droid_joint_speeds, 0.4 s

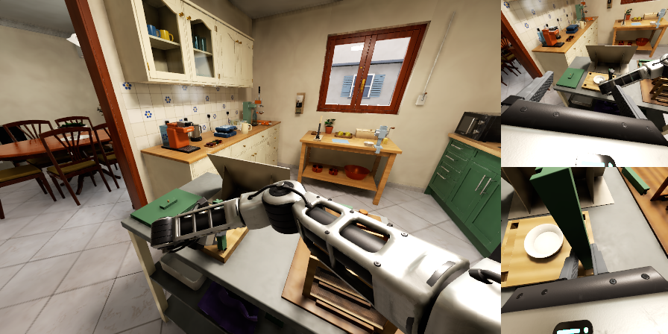R joints 81 3 -107 66 -133 102 -64, 562 -121 109, 40 -68 -62, -78 -60 15, 23. L joints 56 62 0 143 -99 81 16, 370 189 473, 81 -50 -30, -58 -75 -33, 110. Torso joints 470. Base. Head -24 24. Camera 124 -38 538, 83 -38 -40, -41 -91 0

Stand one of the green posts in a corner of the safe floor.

[-0.03, -0.03, -0.03, -0.07, -0.01, -0.01, 0.01, 1.00, 0.00, 0.00, 0.00, 0.00, 0.00, 0.00, 0.00, 0.00, 0.000, 0.000, 0.000, 0.000, 0.00, 0.00]
